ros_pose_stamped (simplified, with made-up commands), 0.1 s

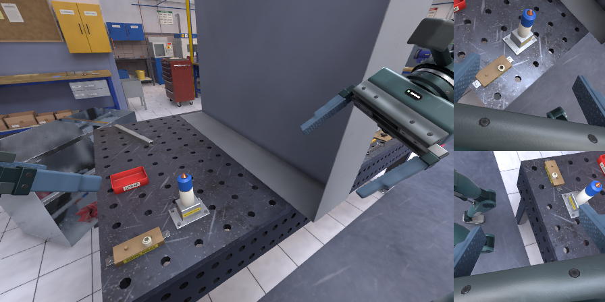R 302 -234 376, 15 72 -68, 93 13 35, 110. L 377 148 356, 58 -48 -66, -57 -82 9, 110. Base. Head -15 30. Camera 117 -23 517, 84 -22 -50, -26 -97 0
right_pose: {position: {x: 0.3016, y: -0.2344, z: 0.3762}, orientation: {x: -0.549, y: -0.734, z: -0.364, w: 0.167}}
right_gripper: {position: 0.1100}
left_pose: {position: {x: 0.3771, y: 0.1478, z: 0.3556}, orientation: {x: 0.874, y: -0.255, z: 0.381, w: 0.160}}
left_gripper: {position: 0.1100}
base: {forward: 0.0000, left: 0.0000, turn_left: 0.000}
head: {pan: -0.262, tilt: 0.526}

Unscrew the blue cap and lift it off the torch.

right_pose: {position: {x: 0.3013, y: -0.2348, z: 0.3763}, orientation: {x: -0.549, y: -0.734, z: -0.364, w: 0.167}}
left_pose: {position: {x: 0.3768, y: 0.1475, z: 0.3558}, orientation: {x: 0.874, y: -0.255, z: 0.381, w: 0.160}}
base: {forward: 0.0336, left: 0.0258, turn_left: -0.061}
